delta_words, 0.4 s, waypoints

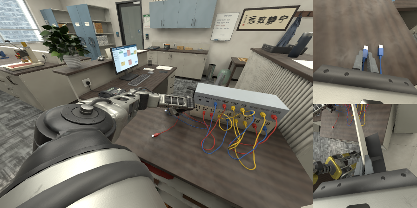R 524 174 -117, -30 82 50, 94 35 0, 4. L 85 478 584, -45 71 55, 77 0 64, 14. Base. Head 55 35. Camera 501, 0 57 82, 100 0 0

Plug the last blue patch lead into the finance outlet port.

R left 1 up 2 near 1 tipaway 0 close 4 L right 18 up 61 near 29 cw 12 close 14 B500500500
